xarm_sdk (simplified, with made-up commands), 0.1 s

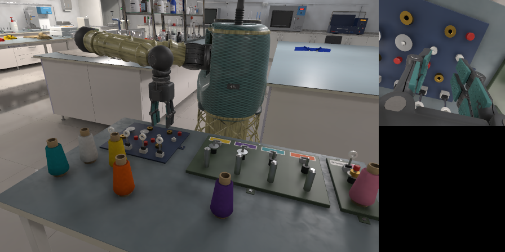R 568 -271 88, 1 1 -100, 21 98 1, 46. Camera 1363 -63 455, -90 -12 -43, -14 99 3
arm.set_servo_cartesian([568.1, -270.8, 88.4, 179.5, 0.3, 168.1])
arm.set_gripper_position(346)

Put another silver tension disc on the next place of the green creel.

arm.set_servo_cartesian([553.3, -319.9, 80.6, 179.9, 0.2, 168.0])
